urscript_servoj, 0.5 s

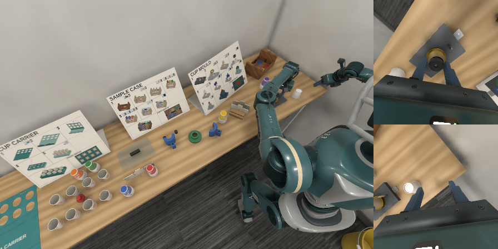R joints 78 55 -81 96 -115 72 45, 570 -300 114, 42 -2 -90, -4 -100 1, 63. L joints 83 -7 -88 42 -96 86 -163, 565 -39 71, 0 0 -100, 53 85 -1, 41. Torso joints 365. Base. Camera -109 512 936, 52 3 -85, -8 -99 -8
servoj([1.3624, 0.9652, -1.4081, 1.6730, -2.0005, 1.2582, 0.7827]) # right
rq_move(108) # right
servoj([1.4407, -0.1180, -1.5431, 0.7287, -1.6832, 1.5036, -2.8515]) # left
rq_move(160) # left
set_torso([0.365])
set_base([0.000, 0.000, 0.0000])

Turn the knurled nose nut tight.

servoj([1.4379, -0.1212, -1.5330, 0.7206, -1.6904, 1.5102, -2.1765]) # left
set_base([0.000, 0.000, 0.0001])
